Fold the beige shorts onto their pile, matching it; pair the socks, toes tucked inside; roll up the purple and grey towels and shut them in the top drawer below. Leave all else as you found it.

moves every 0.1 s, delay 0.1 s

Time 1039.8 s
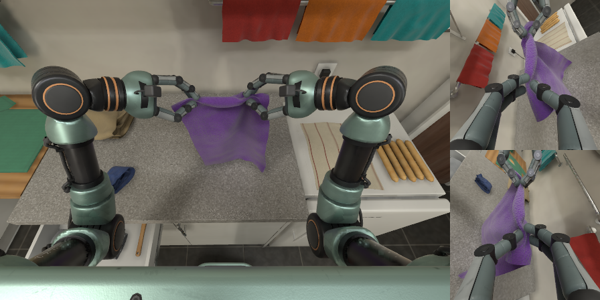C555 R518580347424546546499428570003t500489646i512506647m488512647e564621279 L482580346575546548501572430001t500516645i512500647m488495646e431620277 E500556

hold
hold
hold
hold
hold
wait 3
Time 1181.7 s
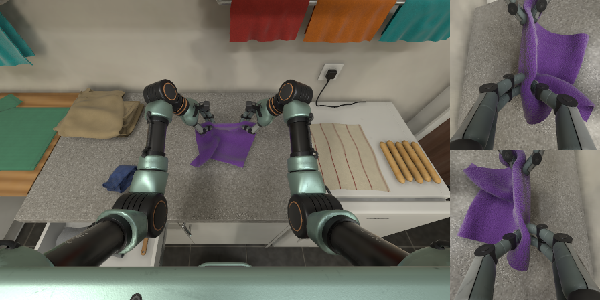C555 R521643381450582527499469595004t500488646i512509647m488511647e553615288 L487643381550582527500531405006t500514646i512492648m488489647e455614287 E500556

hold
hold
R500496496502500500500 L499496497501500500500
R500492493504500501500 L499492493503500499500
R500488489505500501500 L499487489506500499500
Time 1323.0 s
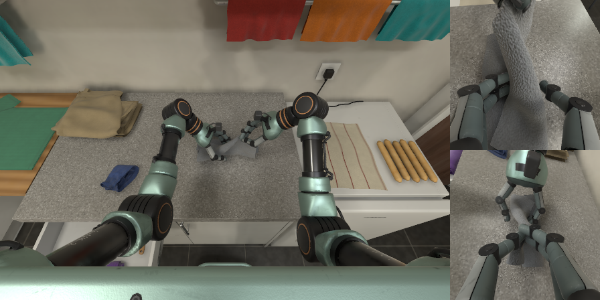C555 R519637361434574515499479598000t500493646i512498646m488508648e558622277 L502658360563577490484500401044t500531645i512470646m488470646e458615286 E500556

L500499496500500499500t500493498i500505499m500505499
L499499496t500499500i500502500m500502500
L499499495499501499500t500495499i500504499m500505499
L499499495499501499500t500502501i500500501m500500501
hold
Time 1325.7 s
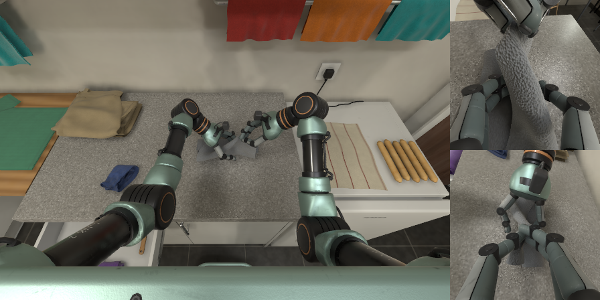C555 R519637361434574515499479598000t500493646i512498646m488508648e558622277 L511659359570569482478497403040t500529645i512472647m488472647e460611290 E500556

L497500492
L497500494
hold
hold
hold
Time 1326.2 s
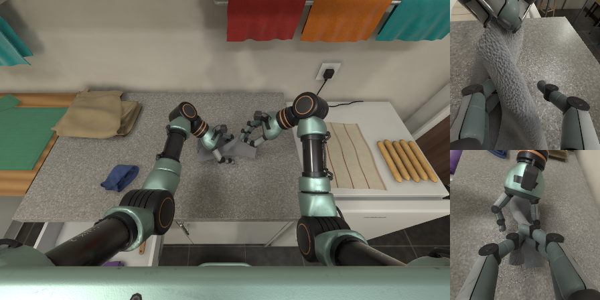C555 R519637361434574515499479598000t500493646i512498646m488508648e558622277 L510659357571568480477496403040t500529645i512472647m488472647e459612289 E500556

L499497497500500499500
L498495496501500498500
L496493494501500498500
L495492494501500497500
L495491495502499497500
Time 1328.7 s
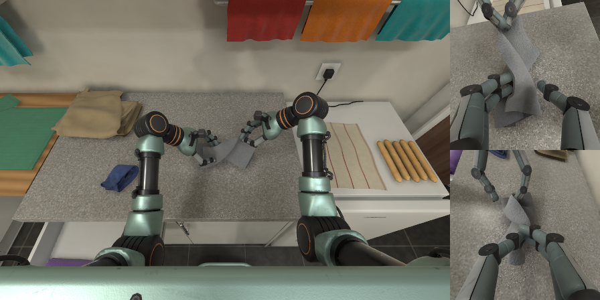C555 R519637361434574515499479598000t500493646i512498646m488508648e558622277 L491646352565574516499522403040t500529645i512472646m488472647e454625266 E500556

L494498499502498501500
hold
hold
hold
hold
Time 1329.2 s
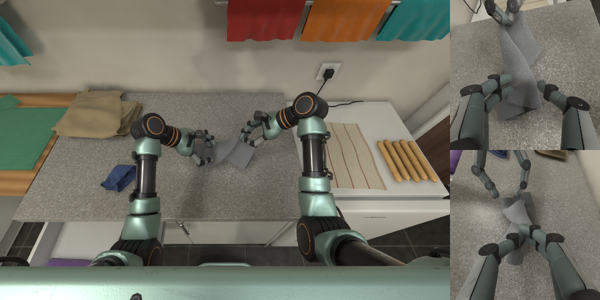C555 R519637361434574515499479598000t500493646i512498646m488508648e558622278 L489645352564574519501524403040t500529645i512472646m488472647e454626265 E500556

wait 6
R500500499e500496499 L500500499e499496501
Re500492498 Le498491499
Re501488497 Le498487498
Re501486496 Le498485498
Re501484496 Le498483497
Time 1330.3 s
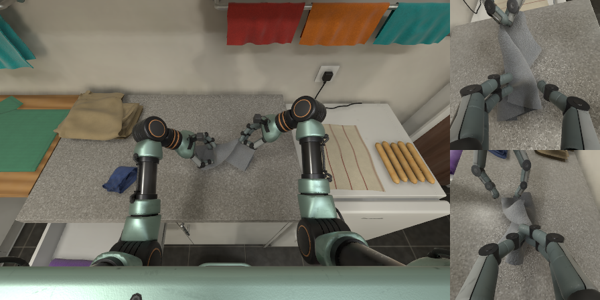C555 R519642361434574515499479598000t500493646i512498646m488508648e559623276 L489651352564574519501524403040t500529645i512472646m488472647e453626264 E500556

Re501482496 Le498481498
Re501481496 Le498480498
Re500481496 Le498480498
Re500482497 Le498482499
Re500484498 Le498483499
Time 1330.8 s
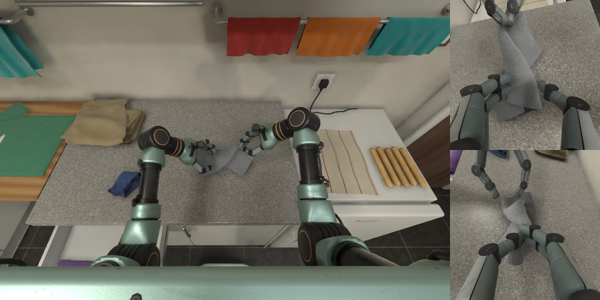C555 R519652361434574515499479598000t500493646i512498646m488508648e559624274 L489661352564574519501524403040t500529645i512472646m488472647e452627262 E500556

R500498499e500486499 Le498485500
Re500489499 L500498499e499488501
Le499492501
hold
hold
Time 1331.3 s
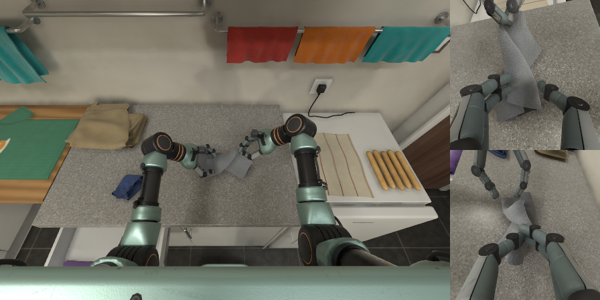C555 R519657361434574515499479598000t500493646i512498646m488508648e559624273 L489666352564574519501524403040t500529645i512472646m488472647e452627261 E500556

hold
L500497502498500501500t500498499m500502499
L500496504495499501500t500493498i500504499m500506498
L501495507493499502500t500498499i500501500m500503499
L501496508491498502500t500493499i500505499m500506499
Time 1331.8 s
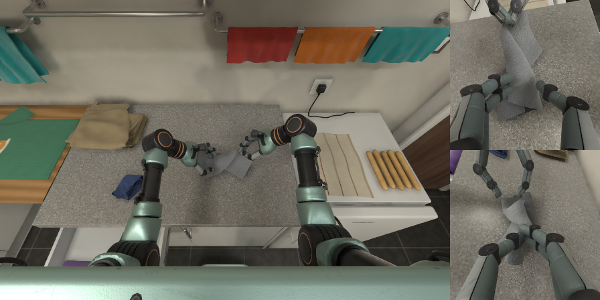C555 R519657361434574515499479598000t500493646i512498646m488508648e559624273 L489665354563576515501518402033t500525644i512474646m488476646e452626266 E500556

L502495509491498503500t500503501i500500501m500498501
L502496510490498503500
L503496510490499503500
L503497509490499502500
L503498509490498502500
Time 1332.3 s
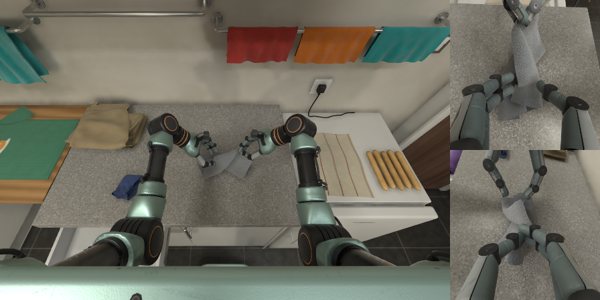C555 R519657361434574515499479598000t500493646i512498646m488508648e559624273 L490664359559581502504500400036t500527645i512474647m488474647e453621278 E500556

L504499509490498502500
L505499509490498502500
L505500509490499501500
L505501508491499501500
L505501507490498501500
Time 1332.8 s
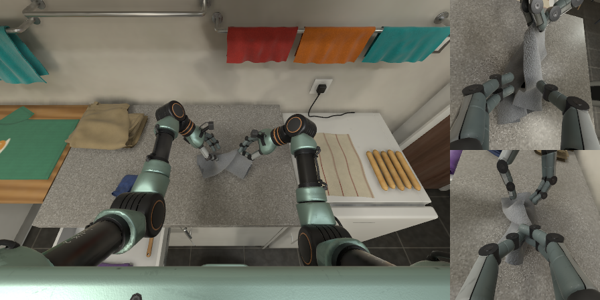C555 R519657361434574515499479598000t500493646i512498646m488508648e559624273 L493665364557581489507482402036t500527645i512474647m488474647e454612290 E500556

L505502504490498501500
L504503503490499501500
L503506501492500501500
L502508500494500501500
L502509499495500501500
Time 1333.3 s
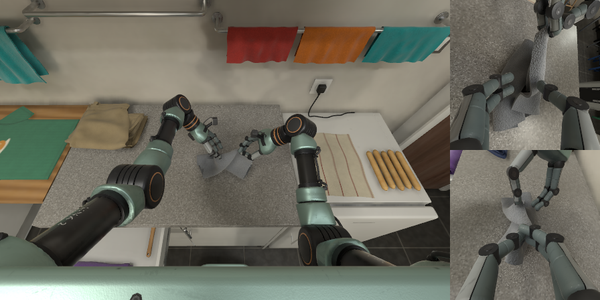C555 R519657361434574515499479598000t500493646i512498646m488508648e559624272 L495668365556579476508466406036t500527645i512474647m488474647e454602302 E500556

L501508499495500501500
L500505498
L499502497498500500500e499470519
Le499477513
hold
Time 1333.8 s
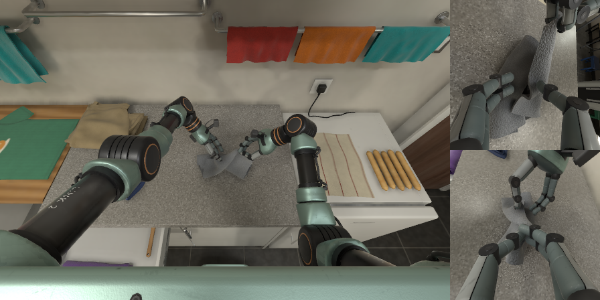C555 R519657361434574515499479598000t500493646i512498646m488508648e559624272 L495671366556578472509461408036t500527645i512474647m488474647e453587312 E500556

hold
hold
hold
L501500495e501505497
L502501494e501512493
L502501493e502519488
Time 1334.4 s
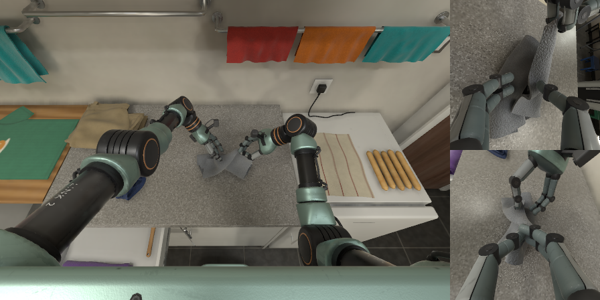C555 R519657361434574515499479598000t500493646i512498646m488508648e559624272 L496672365556578472508461408036t500527645i512474647m488474647e454589310 E500556

L502500492e502522485
L502500489e502522484
L501499489
L500499489
L500499490
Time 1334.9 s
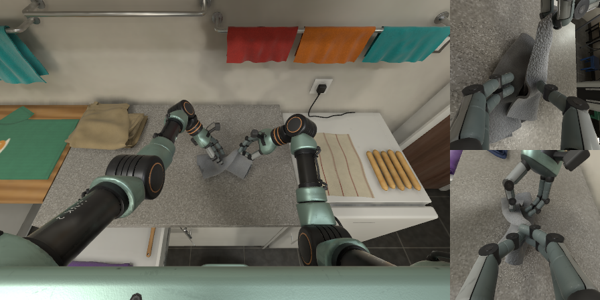C555 R519657361434574515499479598000t500493646i512498646m488508648e559624273 L497672361556578472509461408036t500527645i512474647m488474647e455601302 E500556

L501499490
L501498491
L500498492
L500498494
L500499495
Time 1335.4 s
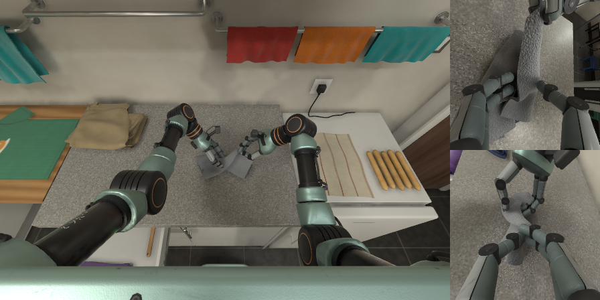C555 R519657361434574515499479598000t500493646i512498646m488508648e559624273 L497672358556578472509461408036t500527645i512474647m488474647e455606297 E500556

hold
hold
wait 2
L500498499499499499500t500496500i500505500m500505500
L499498499497499498500
L499498500495499498500t500496500i500505500m500505500
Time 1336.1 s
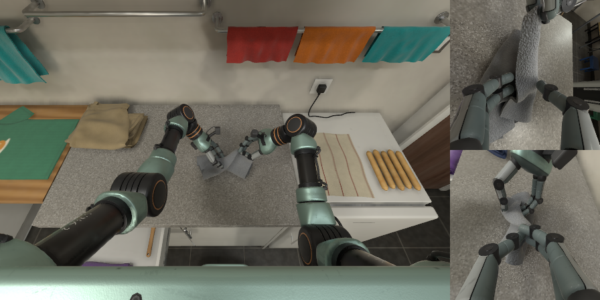C555 R519657361434574515499479598000t500493646i512498646m488508648e559624273 L497672357557577471509460409033t500526645i512476647m488476647e455606298 E500556

L499498500495500499500t500496501i500505500m500505500
L499498501495500500500t500496501i500505500m500505500
L499497501496500500500t500496500i500505500m500505500
L499496501499500500500t500494500i500505500m500505500
L499496499503500500500t500494500i500505500m500505500
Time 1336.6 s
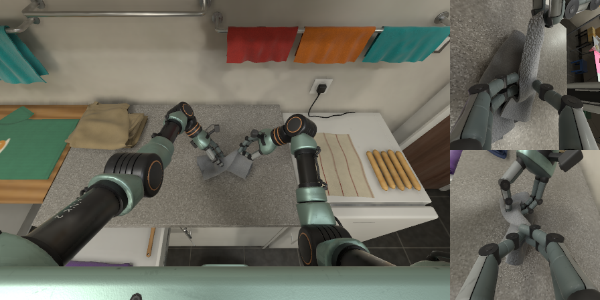C555 R519657361434574515499479598000t500493646i512498646m488508648e559624272 L497671358558574465508452413019t500520646i512483647m488483647e454596306 E500556

L499497499505500500500t500495500i500505500m500505500
L500498498504500500500t500494500i500505500m500505500
L500498499504500501500t500494500i500505500m500505500
L499498499504500501500t500495500i500505500m500506500
L499498499504500500500t500494500i500505500m500506500
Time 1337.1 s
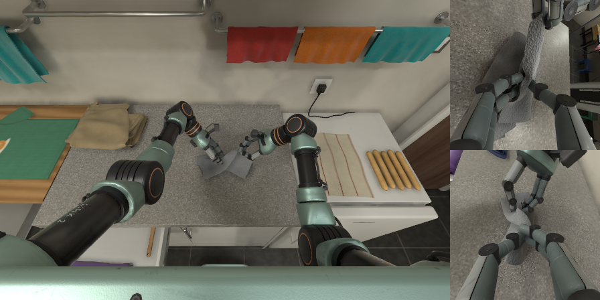C555 R519657361434574515499479598000t500493646i512498646m488508648e559624273 L497671359557577471509459409003t500510646i512490647m488491647e454604300 E500556

L500497499504500500500t500494500i500506500m500506500
L500498498t500493499i500507499m500507499
Lt500498499i500508499m500508499
Lt500492497i500507497m500506497
Lt500485494i500511495m500511495
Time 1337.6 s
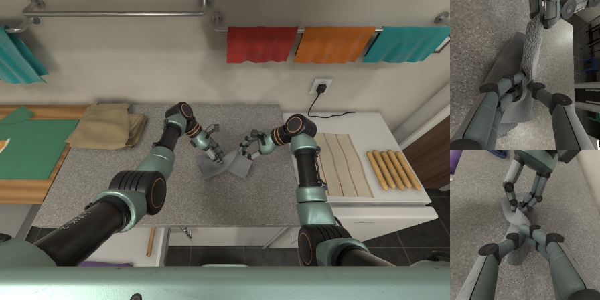C555 R519657361434574515499479598000t500493646i512498646m488508648e559624273 L497671359557578474509462408001t500511648i512492649m488494649e455606298 E500556

L500498499501500500500t500479490i500515492m500515492
L499497498503500500500t500478489i500516492m500516492
R500499498500500499500 L499495497504500500500
L498493497506500499500
R499499497500500498500 L498491496508501499500
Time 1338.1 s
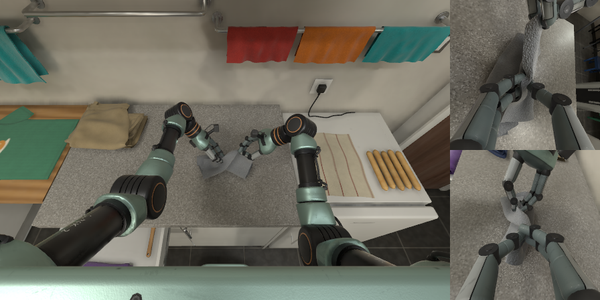C555 R519657361435574515499479598000t500493646i512498646m488508648e559624272 L496669359557579478509468406000t500508647i512493648m488494648e455610294 E500556

R499500497499501498500 L497491495509501499500
R499500497 L497491496509500499500
R500500497499500499500 L497491496509500499500
R499500497499500498500 L497491496509501499500
R499500497 L497491495508501499500
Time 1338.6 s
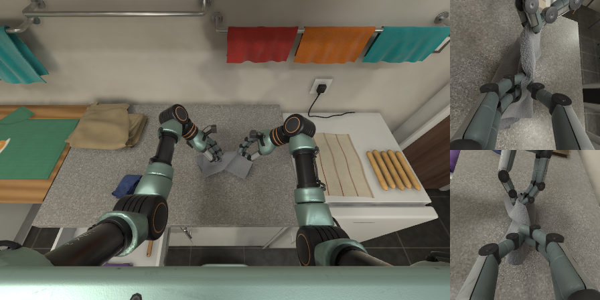C555 R519658360437576514499481598000t500493646i512498646m488508648e557624272 L495665358558581490508482402000t500508647i512493648m488494648e456617284 E500556

R499500496499500499500 L496491495508501499500
R498500495499500499500 L496491495508502499500
R498500495499500499500 L496491495508502499500
R498500495499500499500 L496491494508502499500
R498500494499500498500 L496492493508502499500
